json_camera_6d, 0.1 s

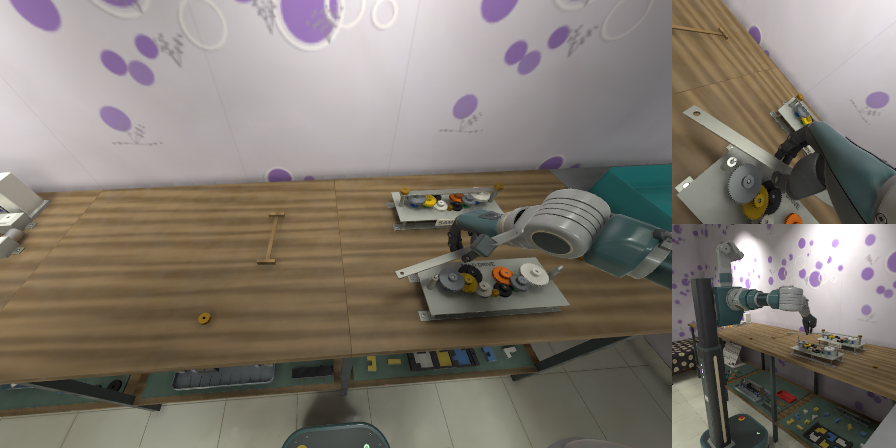R 275 60 548, 7 66 75, -30 -70 65, 14, tips 15 31 125, 24 60 126, 7 60 125, -10 43 56, -22 42 51. Base. Camera 589, 0 -67 -74
{"arm": {"position": [0.275, 0.060, 0.548], "rotation": [-0.950, 0.269, -0.155, -0.304, -0.698, 0.649], "gripper": 0.014, "thumb": [0.015, 0.031, 0.125], "index": [0.024, 0.060, 0.126], "middle": [0.007, 0.060, 0.125], "ring": [-0.010, 0.043, 0.056], "little": [-0.022, 0.042, 0.051]}, "base": [0.000, 0.000, 0.000]}

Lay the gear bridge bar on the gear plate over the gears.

{"arm": {"position": [0.327, 0.066, 0.531], "rotation": [-0.984, 0.168, -0.052, -0.159, -0.728, 0.667], "gripper": 0.000, "thumb": [0.016, 0.041, 0.122], "index": [0.023, 0.055, 0.123], "middle": [0.006, 0.056, 0.123], "ring": [-0.010, 0.043, 0.056], "little": [-0.022, 0.042, 0.051]}, "base": [0.000, 0.000, 0.000]}
